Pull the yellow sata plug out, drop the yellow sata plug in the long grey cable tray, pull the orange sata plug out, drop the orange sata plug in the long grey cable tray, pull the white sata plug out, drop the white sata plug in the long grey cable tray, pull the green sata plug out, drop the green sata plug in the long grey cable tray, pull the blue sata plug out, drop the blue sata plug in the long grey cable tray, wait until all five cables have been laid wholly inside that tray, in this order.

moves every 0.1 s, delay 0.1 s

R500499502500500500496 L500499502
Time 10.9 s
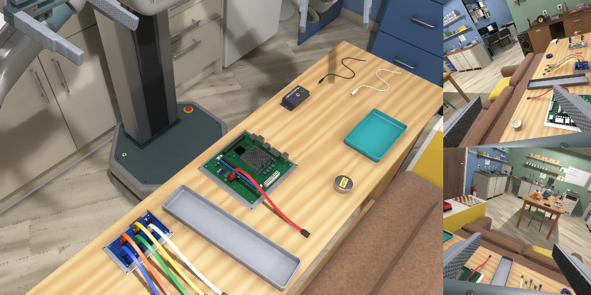C550 R457595389584528453455487412128e364652411 L567627449484531406406523524128e582676560

R499503500
R497508496501501501490
R494521491502502502500
R491536487504504503485
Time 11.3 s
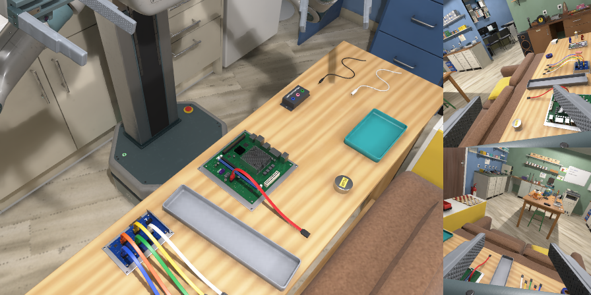C550 R457597388583528453454487412114e364653412 L567627449484531406406523524128e582676561

R489552484506505505500
R487564482508506506486
R485573481509507507500
R484577481509508507485
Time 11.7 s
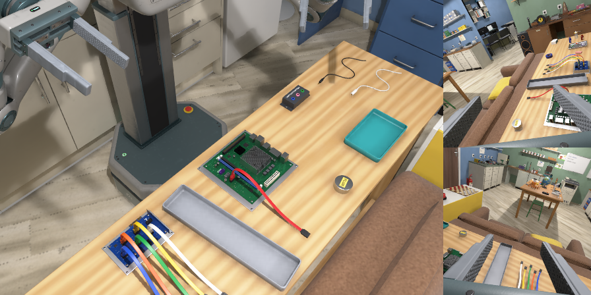C550 R454613383580535451451490413085e366664417 L567627449484531406406523524128e582676560

R484578482509508507500
R484578483509508507486
R484578485509508507500
R484579486509508507485
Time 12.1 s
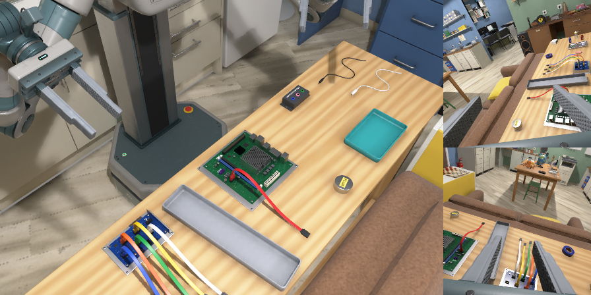C550 R449637376573545449445495417056e367680429 L567627449484531406406523524128e582676560

R485579486509508508500
R485579487509508508489
R485576488509507507500
R486571490509507507495
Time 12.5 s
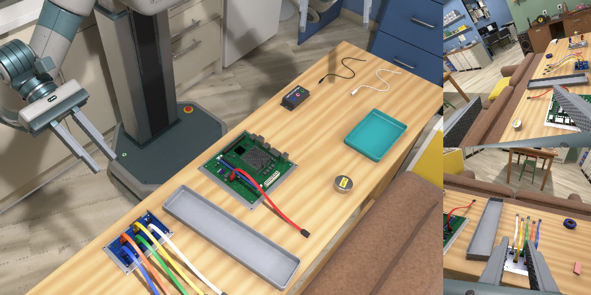C550 R445661371565556448438498421030e367691442 L567627449484531406406523524128e582676560

R488559494507506506500
R492545498505505505500
R495529501503503503500
hold
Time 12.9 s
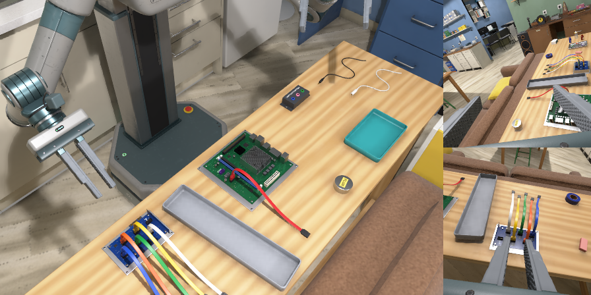C550 R441680369558563449434500425025e367696452 L567627449484531406406523524128e582676560

R499506502
hold
hold
hold
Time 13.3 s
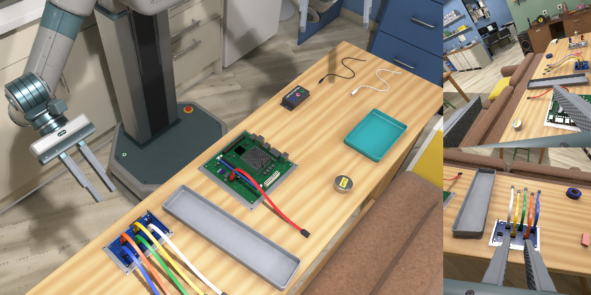C550 R441682369557564449433500426025e367697454 L567627449484531406406523524128e582676560

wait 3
R499497502
hold
hold
R500498502
hold
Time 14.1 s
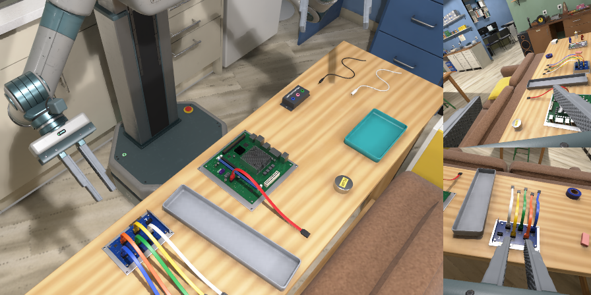C550 R441682369557564449433500426025e367697454 L567627449484531406406523524128e582676560

hold
R504503500
R510509497500501500500
R518519491
R526527485500502500500e525513500
R530532480e528514498
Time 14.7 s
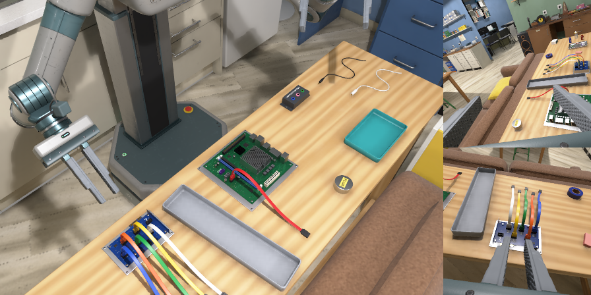C550 R443684368557564448433500426025e368698454 L567627449484531406406523524128e582676560

R531533478e530513497
R527530479
R522524481
R515517487
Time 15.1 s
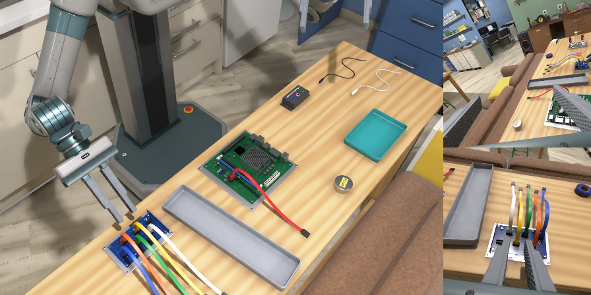C550 R453695362556564448432500427025e377702453 L567627449484531406406523524128e582676560

R510510491
hold
hold
hold
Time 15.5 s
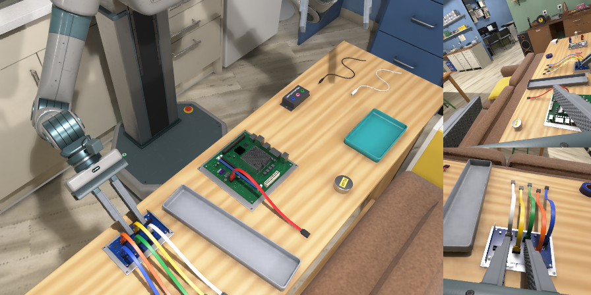C550 R457699358556564448432500427025e380703452 L567627449484531406406523524128e582676561

hold
R500499501500500499475
hold
hold
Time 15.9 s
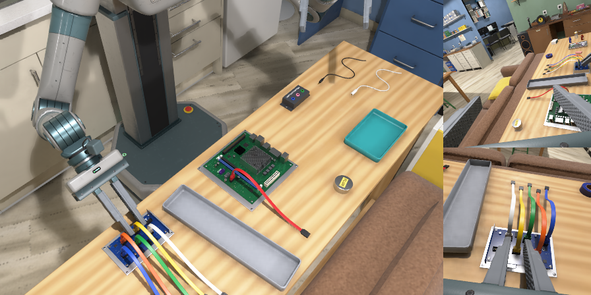C550 R457699358556564448432500427013e380703452 L567627449484531406406523524128e582676561

hold
R500498502
R500493502
R500487501
R500476501
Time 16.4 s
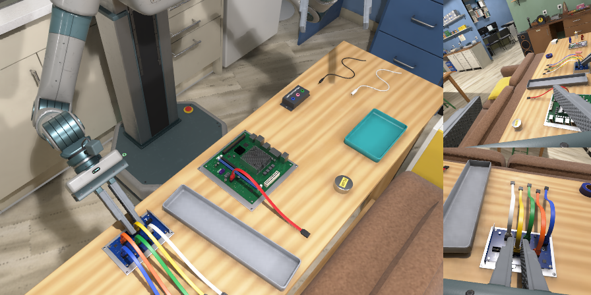C550 R457699358556564448432500427013e380703453 L567627449484531406406523524128e582676561

R500467501
R499468502498500499500
R499484502
hold
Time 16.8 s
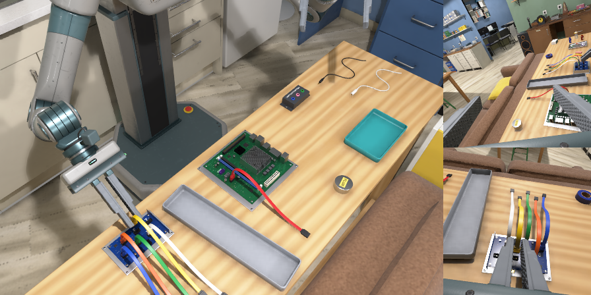C550 R457691358556564448432500427013e380701448 L567627450484531406406523524128e582675561

hold
R500498501
hold
R501497501
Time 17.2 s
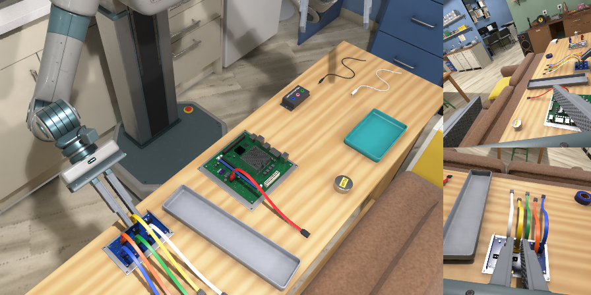C550 R457691358556564448432500427013e380700447 L567627449484531406406523524128e582676561

R503493498
R507487495
R515474488
R523462481e522482457
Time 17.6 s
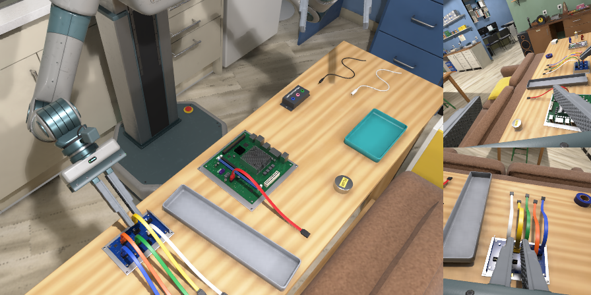C550 R458689357557564448432500427013e380700446 L567627449484531406406523524128e582676561

R531452473e530475445
R537448468e536469441
R542449464e540465441
R546452463e544464445
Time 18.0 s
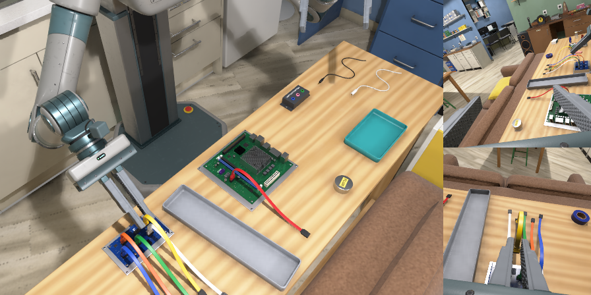C550 R468676349556564448432500427013e388693432 L567627449484531406406523524128e582676560

R548453470499499500500e546465452
R549453479499498500500e546466458
R548452493499497500500e544469466
R547453505499496500500e542472471
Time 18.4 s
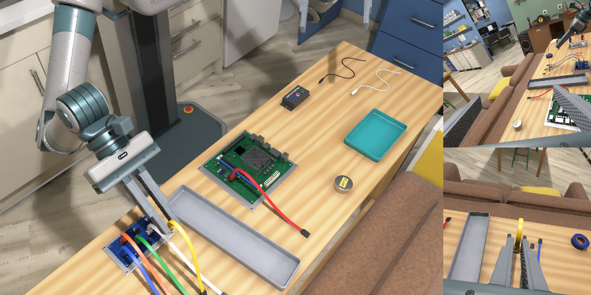C550 R482662339557564448433500426013e402682416 L567627449484531406406523524128e582676560

R545457512499496499500e535473476
R543462515499496499500e524471477
R541469515500496499500e521474481
R539476515500496499500e523479486
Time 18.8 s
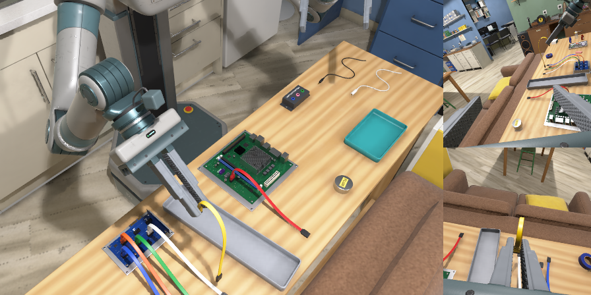C550 R496649342558564450435500424013e413673408 L567627449484531406406523524128e582676560

R538483514500496499500e527486491
R537490514500496500500e528492496
R535497513500496500500e526498499
R533503513500496500500e524502502
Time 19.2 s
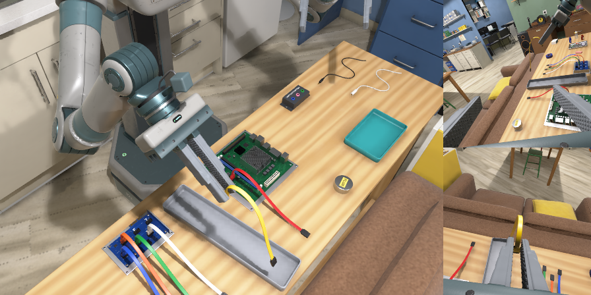C550 R508644346561564453439500421013e420668404 L567627449484531406406523524128e582676560

R529509511
R525514510500497499500
R518518507
R511519505
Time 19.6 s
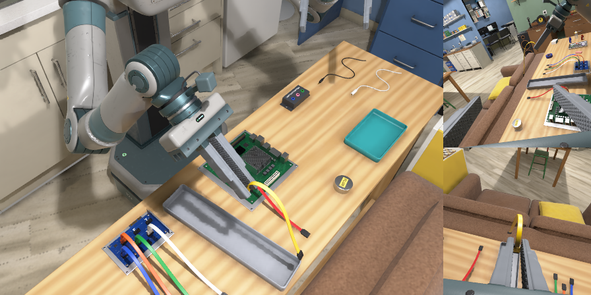C550 R517647350562564455441500419013e426669405 L567627449484531406406523524128e582676560

R505519503
R502519502499500500500
R500519502
R500519502
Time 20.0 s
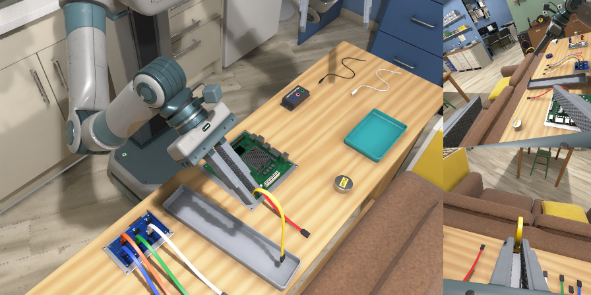C550 R519654350563564455442500419013e426672407 L567627449484531406406523524128e582676560

R499519502
R497521503501500501500
R491521507503500504500e495508506
R482523513505500507500e492505504
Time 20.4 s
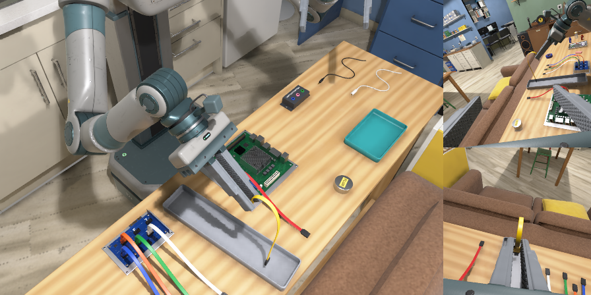C550 R519660351562564455442500419013e424676410 L567627449484531406406523524128e582676560

R471523521509500512500e485497497
R461525528512500516500e473485489
R456529532515500520500e464474482
R454533534516500522500e460467480
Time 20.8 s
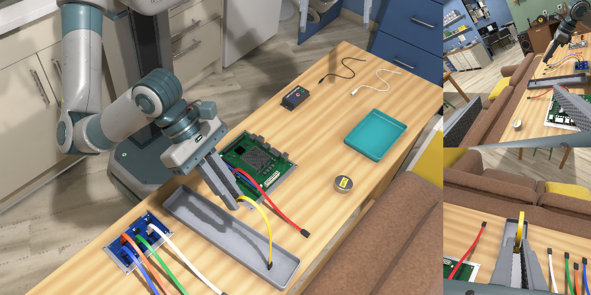C550 R510668356554575461442500419013e419676410 L567627449484531406406523524128e582676560

R455539533517500522500e461465481
R458543531517500522500e466467484
R463547528517500521500e472469486
R467549525516500520500e480472488
